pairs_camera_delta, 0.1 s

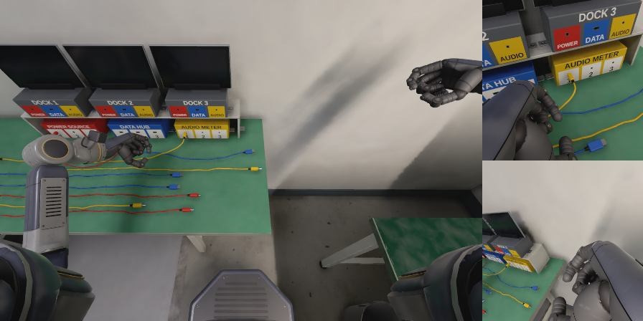R 384 -145 436, -81 46 36, -20 -79 58, 11, tips 17 29 107, 18 66 108, 6 43 74, -10 40 66, -22 39 60. L -292 -9 625, 53 50 68, -1 81 -59, 11, tips 18 -28 106, 17 -66 108, 6 -43 74, -10 -41 66, -21 -39 60. Base. Head 0 54. Camera 1411, 0 -59 -81

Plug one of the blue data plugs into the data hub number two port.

R: position x=+0 y=+0 z=+0 grip=+1 thumb thumb_x=+0 thumb_y=+0 thumb_z=+0 index index_x=+0 index_y=-1 index_z=+0 middle middle_x=+0 middle_y=+0 middle_z=+0 ring ring_x=+0 ring_y=+0 ring_z=+0 little little_x=+0 little_y=+0 little_z=+0 | L: position x=+13 y=+26 z=+36 rotation rx=-0.1 ry=-1.5 rz=+0.5 grip=+1 thumb thumb_x=+0 thumb_y=+0 thumb_z=+0 index index_x=+0 index_y=+0 index_z=+0 middle middle_x=+0 middle_y=+0 middle_z=+0 ring ring_x=+0 ring_y=+0 ring_z=+0 little little_x=+0 little_y=+0 little_z=+0 | base forward=+0 left=+0 turn_left=+0.0 | head pan=-0.2 tilt=-0.1
